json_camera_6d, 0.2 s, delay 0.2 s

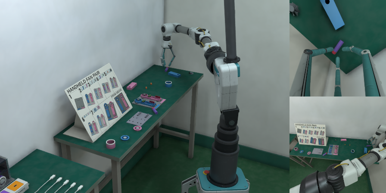R 170 -251 2892, 0 90 43, -98 -7 16, 35, tips 0 -24 200, 21 12 199, -21 12 200. Base. Camera 1097, 0 -90 -44
{"arm": {"position": [0.170, -0.251, 2.892], "rotation": [-0.176, 0.426, -0.887, -0.984, -0.074, 0.160], "gripper": 0.035, "thumb": [0.000, -0.024, 0.200], "index": [0.021, 0.012, 0.199], "middle": [-0.021, 0.012, 0.200]}, "base": [0.000, 0.000, 0.000]}

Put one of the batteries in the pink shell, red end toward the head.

{"arm": {"position": [0.172, -0.250, 2.900], "rotation": [-0.242, 0.428, -0.871, -0.970, -0.103, 0.218], "gripper": 0.035, "thumb": [0.000, -0.024, 0.200], "index": [0.020, 0.012, 0.199], "middle": [-0.020, 0.012, 0.199]}, "base": [0.000, 0.000, 0.000]}
